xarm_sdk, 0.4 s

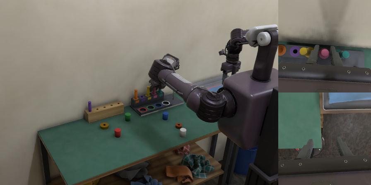R 469 -250 191, 0 0 -100, 12 -99 0, 60. L 723 87 93, 58 3 -82, 5 -100 0, 28. Base. Camera -765 1017 1038, 76 -43 -49, -47 -88 4
right.set_servo_cartesian([469.4, -250.2, 191.4, 179.8, -0.1, 7.1])
right.set_gripper_position(460)
left.set_servo_cartesian([722.7, 86.6, 92.7, -179.9, -35.3, 3.0])
left.set_gripper_position(215)
base.move(0.0, 0.0, 0.0)

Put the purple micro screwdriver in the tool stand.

right.set_servo_cartesian([469.4, -250.0, 191.5, 179.8, -0.1, 7.1])
left.set_servo_cartesian([704.0, 85.8, 118.9, -179.9, -35.3, 3.1])
